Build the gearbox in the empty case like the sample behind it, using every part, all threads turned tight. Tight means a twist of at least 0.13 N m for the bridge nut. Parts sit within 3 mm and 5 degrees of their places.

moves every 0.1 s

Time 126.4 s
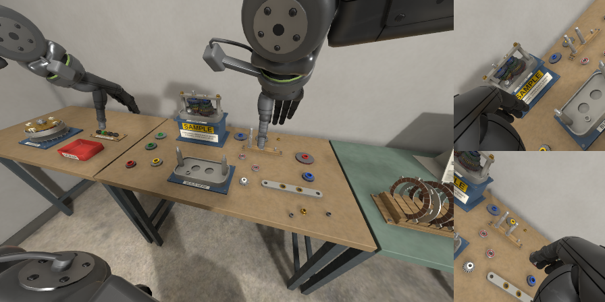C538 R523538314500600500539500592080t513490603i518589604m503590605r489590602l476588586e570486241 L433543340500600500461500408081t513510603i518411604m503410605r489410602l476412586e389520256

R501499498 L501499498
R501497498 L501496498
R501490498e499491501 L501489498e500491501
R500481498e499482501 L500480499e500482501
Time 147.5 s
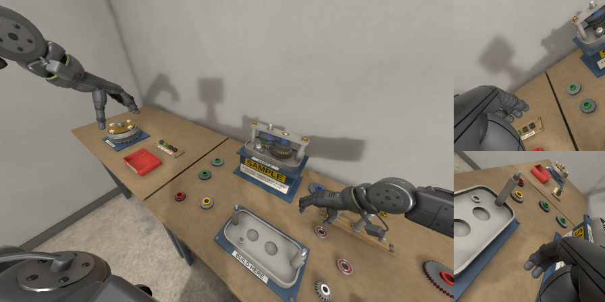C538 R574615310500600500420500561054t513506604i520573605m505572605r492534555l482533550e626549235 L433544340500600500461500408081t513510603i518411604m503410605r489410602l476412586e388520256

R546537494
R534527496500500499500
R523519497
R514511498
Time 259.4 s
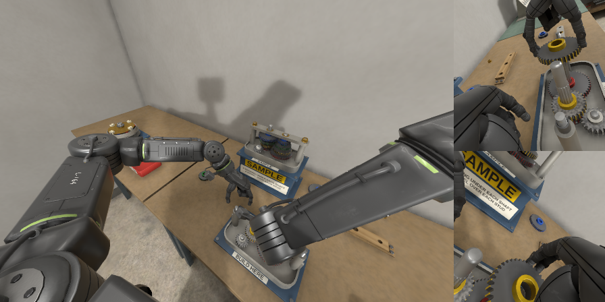C538 R539608295500600500573500568068t513499605i520579606m505579605r491535547l482535542e570508269 L514615324497595470401500512041t513497605i513425605m505464562r491466555l482467550e423560320

hold
hold
hold
R501505498e504508505
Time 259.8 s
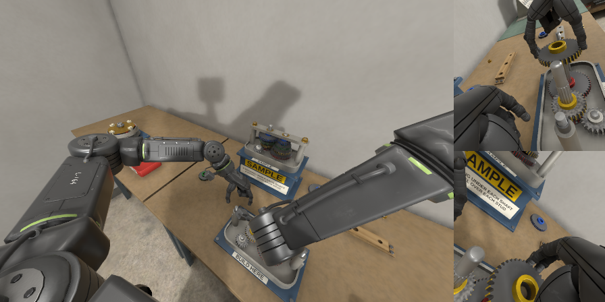C538 R539609295500600500573500568068t513499605i520579606m505579605r491535547l482535542e570509269 L514615324497595470401500512041t513497605i513425605m505464562r491466555l482467550e423560320

R501512498e504515510
R501519498e506524515
R501523498e508530517
R501525498e511535517
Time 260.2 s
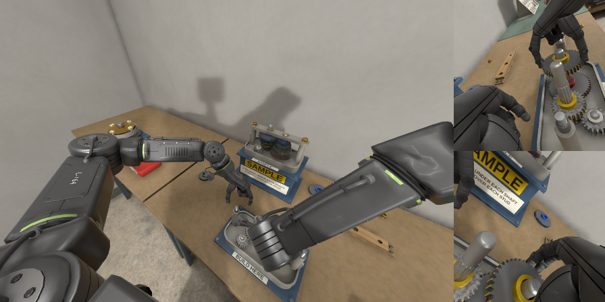C538 R539616294501600500573500568068t514498605i520579606m505579605r491535547l482535542e572516274 L514615324497595470401500512041t513497605i513425605m505464562r491466555l482467550e423560319

R501526498e511538516
R501524498e508531512
R501520498e506528509
R500514499
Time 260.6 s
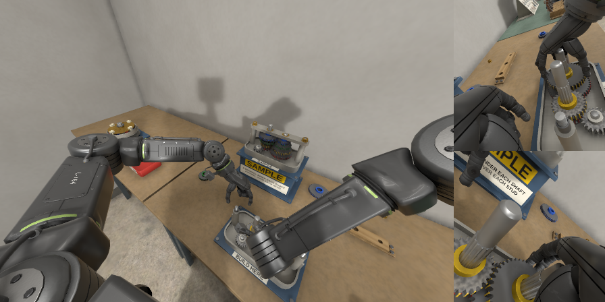C538 R539625294501600500573500568068t514498605i520579606m505579605r491535547l482535542e574528279 L514614324497595470401500512041t513497605i513425605m505464562r491466555l482467550e423560319

R500507499
R500503499t500531499i498484500m501484499r500501500
R500501498500500501500
hold
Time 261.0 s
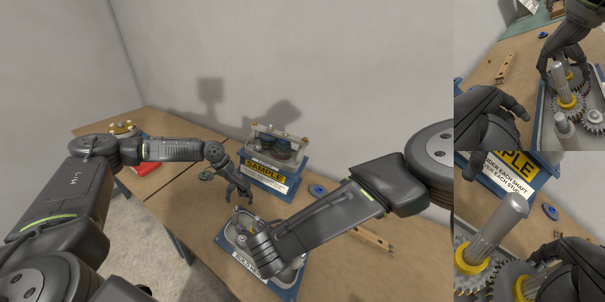C538 R539626295500600500573500568068t513498605i520579606m506578605r491536547l482535542e575531280 L514614324497595470401500512041t513497605i513425605m505464562r491466555l482467550e423560320

hold
hold
Lt500501500i501498500m500500504
Lt500505500i503493500m499496519
Lt500510500i505490500m498477537
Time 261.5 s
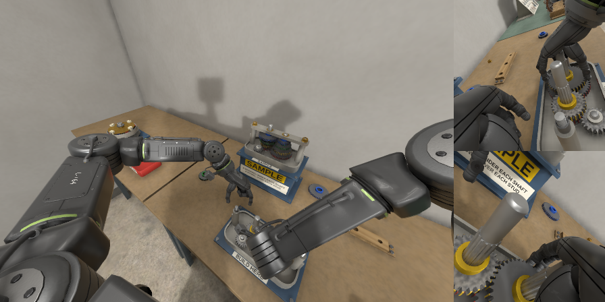C538 R539626295500600500573500568068t513498605i520578606m506578605r491536547l482535542e575531280 L514614324497595470401500512043t512499605i514422605m505464569r491466555l482467550e423560320

Lt500512498i505491499m499456537
Li504493499m500453523
Lt500504499m502467506
hold
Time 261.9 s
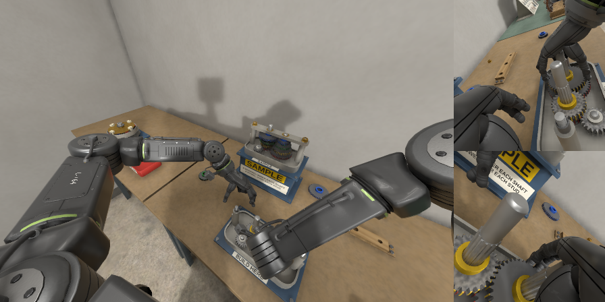C538 R539626295500600500573500568068t513498605i520578606m506578605r491536547l482535542e575531280 L514614324497595470401500512081t513510603i519411604m504416606r491466555l482467550e423560320

Li501500500m501495499
hold
Rt501524500i498489500m500489499 L500499500t500497501i500502501m500503500
Rt500508501i499496500m500496500 L496498504501499500500t500495501i500507501m500506500
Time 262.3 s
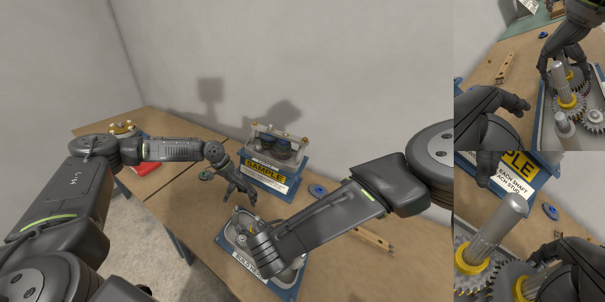C538 R539626295500600500573500568068t513498605i520579605m506578605r491536547l482535542e575531280 L514614324497595470401500512081t512509604i520412605m505413605r491466555l482467550e423560320

Rt500499500i500501500m500501500 L491497512503498500500t500496501i500507501
R500500498t500499500i500501500m500501500 L480495526505496500500t500495500i500504500m500505500
R500498498t500499500i500502500m500502500 L471494539506493500500t500496500i500499499
R500491498t500499500i500502500m500502500e497489497 L462496549508491500500i500497498e480496489
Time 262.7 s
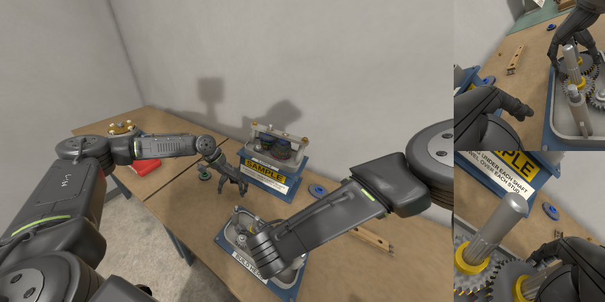C538 R539626294500600500573500568073t513495604i520581605m506581605r491536547l482535542e575531279 L506613335499597476400500506071t513503604i519421607m505419605r491466555l482467550e419559317

R501483498t500497500i500503500m500503500e497480493 L458500555509490500500i500496498e482497489
R503472497501499500500t500498500e499468487 L455506558510489500500i501496498e486499491
R508463495500498500500t500500501i500503500m500504500r500499504l500499503e508463479 L456513558510489500500i501496498e490503493
R519455498500497500500t500501500r500499503 L457520557510489501500t500497500i500493498m500502500
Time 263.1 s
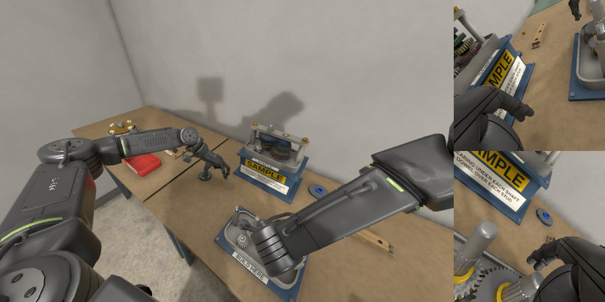C538 R541616294500600500572500569078t513494604i520585605m506584605r491535549l482535544e576521275 L490616357502599487400501492070t512502604i520421607m505419605r491466555l482467550e413559314

R531453505500495500500r500498506l501498505 L459525554510489502500t500491501i500496499m500505500r500500499l501500499
R544466521500494500500m499501500r500500503l500499502 L465526548509490502500t500501500i500497498m500500501r500500501l501500500
R552484536500494500500r500500503l501498503 L471525540508492502500t500503500i500499499m500499500
R554503548500494500500r500500502 L478521530507494502500i500499499r500500501l500500501
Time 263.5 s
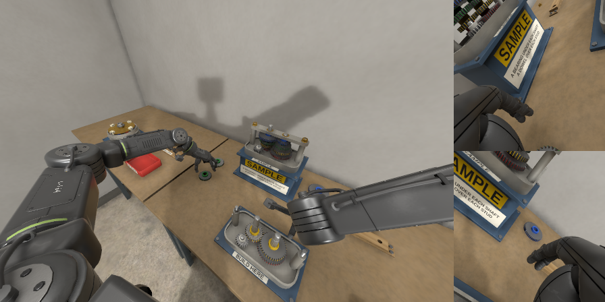C538 R555605303499600500567501574079t513494604i520585605m505586605r492534553l482532548e591512262 L477625374501600497402500481068t512501605i519420607m505420605r491466556l482467550e413563314

R551515553500494499500e536530493 L484516520505496501500i501498499
R544521550501495499500r500500502l500500501e533541500 L491510511i501497498
R536522543501496499500e528544503 L496505506i501496498
R527518531501497499500r500500501e521538503 L499501502501499501500t500494501i500494499m500503500r500500499
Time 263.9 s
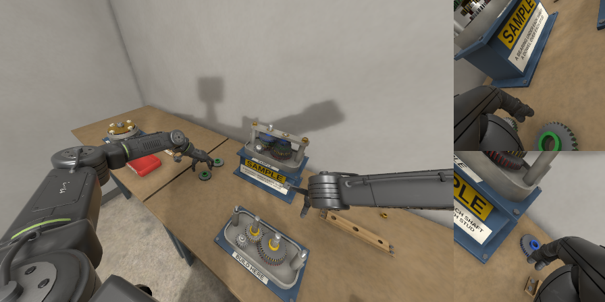C538 R570612320500600499562501578079t513494604i520585605m505586605r492534555l482532549e603524259 L474629379500600500402500479069t512502605i520421607m505420605r491466556l482467550e414565314

R518513521l500501501e513528503 Lt501487501i500498500m500506500r500500497l500500498
R510508512501499500500e507519502 Lt501481501i499503501m500509500l501500498
R505505507e505513501 Lt501485500
Lt499511499i500500498m500494500r500500502l500500501
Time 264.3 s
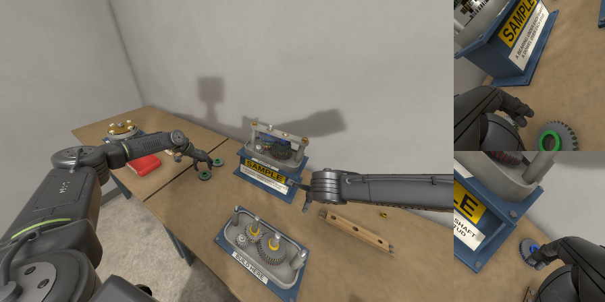C538 R574615325500600500561501579079t513494604i520585605m505586605r492534555l482533550e607532260 L474629379500600500402500478047t514484606i519422607m505428605r491466553l482467548e414565314

Lr500500502
R501500499 Li501497498
Lr500500501
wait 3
L501498498
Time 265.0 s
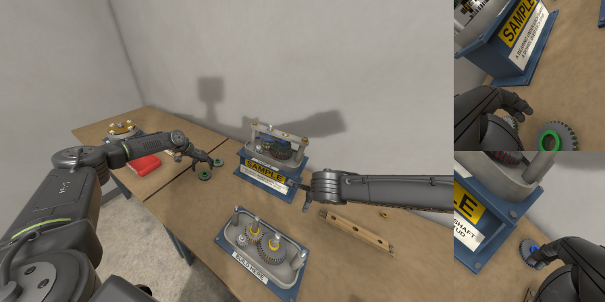C538 R574615325500600500561500579079t513494604i520585605m505586605r492534555l482533550e607532260 L474629379500600500402500478069t512502605i520420605m505420605r491466555l482467550e415565314

L502498498
hold
L501499498
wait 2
L502496499
